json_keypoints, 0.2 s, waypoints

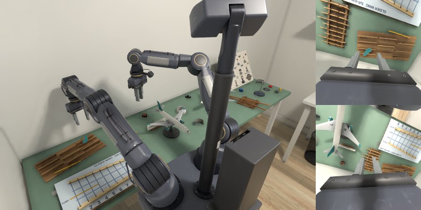R 475 -9 309, -10 1 -100, -43 90 6, 23. L 635 271 190, -11 -2 -99, -20 98 0, 52. Base. Camera -339 456 848, 69 -49 -53, -59 -81 -1
{"right": {"points": [487.0, -10.9, 428.2, 484.4, -28.5, 307.6, 466.1, 10.3, 310.0]}, "left": {"points": [648.3, 273.5, 309.5, 628.1, 306.1, 190.3, 642.0, 236.0, 190.2]}, "base": [0.0, 0.0, 0.000]}

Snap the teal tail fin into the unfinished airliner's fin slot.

{"right": {"points": [487.8, -10.8, 428.1, 484.4, -28.2, 307.5, 466.2, 10.6, 310.1]}, "left": {"points": [675.3, 280.4, 215.6, 655.3, 312.9, 96.4, 669.7, 242.8, 96.3]}, "base": [0.5, -0.1, 0.000]}
